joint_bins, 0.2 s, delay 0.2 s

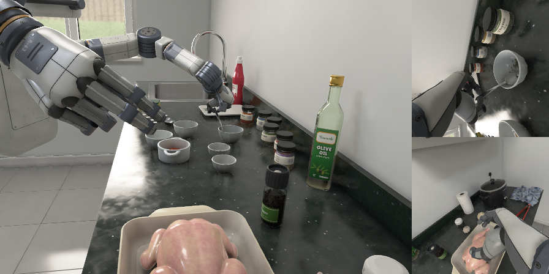R joints 109 73 -87 100 73 -58 92, 557 -290 285, 50 56 -66, 74 -68 -1, 59, tips 14 10 124, 24 83 126, 7 83 125, -10 40 66, -21 39 59. L joints 106 44 -124 76 -120 97 -117, 478 426 90, -48 46 -75, -69 -72 0, 0, tips 17 -38 106, 19 -56 107, 6 -44 67, -10 -42 59, -22 -41 54. Torso joints 567. Camera 731 -617 388, -25 91 -35, 96 27 3

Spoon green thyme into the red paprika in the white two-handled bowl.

128 128 128 128 128 128 128 155 128 128 128 128 128 128 128 128 128 128 128 128 128 128 128 127 138 132 134 127 117 136 0 128 128 128 128 128 128 128 128 128 128 128 128 128 128 128 128
